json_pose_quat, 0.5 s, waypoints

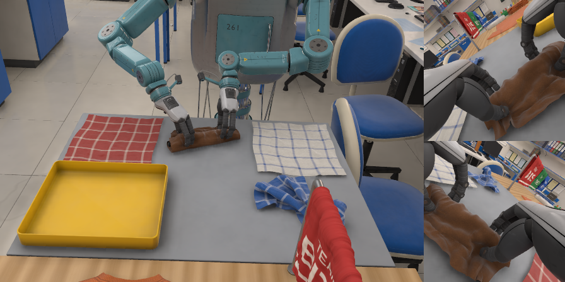R 550 -183 24, 8 26 -96, 84 49 21, 34, tips 15 20 125, 21 69 126, 4 70 126. L 504 -72 24, 25 -12 -96, -94 -25 -22, 34, tips 15 -21 125, 21 -70 125, 4 -69 126. Base. Camera 1530 -127 685, -83 2 -56, -1 100 5
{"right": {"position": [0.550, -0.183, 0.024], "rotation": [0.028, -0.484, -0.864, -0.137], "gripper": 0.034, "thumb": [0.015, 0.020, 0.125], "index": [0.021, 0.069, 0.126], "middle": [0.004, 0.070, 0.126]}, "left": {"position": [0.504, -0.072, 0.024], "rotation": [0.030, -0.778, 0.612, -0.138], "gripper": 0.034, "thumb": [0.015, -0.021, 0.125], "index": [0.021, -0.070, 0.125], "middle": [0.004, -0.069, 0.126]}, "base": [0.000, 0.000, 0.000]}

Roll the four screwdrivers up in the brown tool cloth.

{"right": {"position": [0.550, -0.183, 0.022], "rotation": [0.029, -0.484, -0.864, -0.136], "gripper": 0.018, "thumb": [0.015, 0.023, 0.124], "index": [0.021, 0.061, 0.125], "middle": [0.004, 0.068, 0.125]}, "left": {"position": [0.504, -0.072, 0.023], "rotation": [0.030, -0.778, 0.612, -0.137], "gripper": 0.013, "thumb": [0.015, -0.025, 0.124], "index": [0.021, -0.062, 0.125], "middle": [0.004, -0.066, 0.125]}}
